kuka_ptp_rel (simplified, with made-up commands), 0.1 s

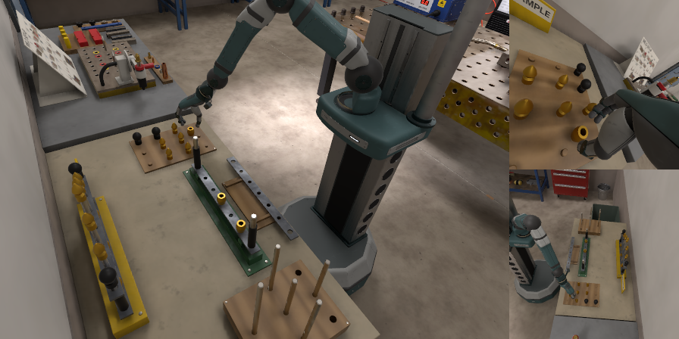R joints 47 49 103 -9 0, 476 -424 64, 0 0 -100, 68 -73 0, 44, tips 15 18 124, 23 77 125, 7 77 125. Torso joints 628. Base. Camera 881 586 837, -43 -59 -69, -83 55 5

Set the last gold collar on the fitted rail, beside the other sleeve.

PTP_REL {A1 0.00, A2 1.33, A3 -0.61, A4 -0.66, A5 0.02}
GRIP(35.2)
SET_thumb({thumb_x 0.1, thumb_y 2.5, thumb_z 0.0})
SET_index({index_x 0.0, index_y -2.5, index_z 0.0})
SET_middle({middle_x 0.0, middle_y -2.5, middle_z 0.0})
